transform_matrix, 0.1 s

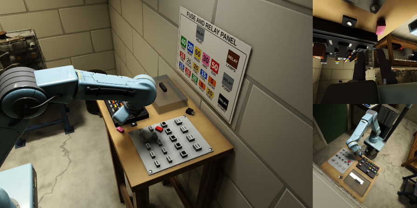R 579 97 919, -23 50 -84, -81 -57 -12, 22. Base. Camera 425 -567 1509, 31 71 -63, 92 -40 0
matrix: 0.534 -0.814 -0.227 0.579 -0.654 -0.569 0.499 0.097 -0.535 -0.118 -0.836 0.919; gripper: 0.022
base: 0.000 0.000 0.000

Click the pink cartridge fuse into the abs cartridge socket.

matrix: 0.365 -0.878 -0.310 0.577 -0.635 -0.478 0.607 0.080 -0.681 -0.024 -0.732 0.904
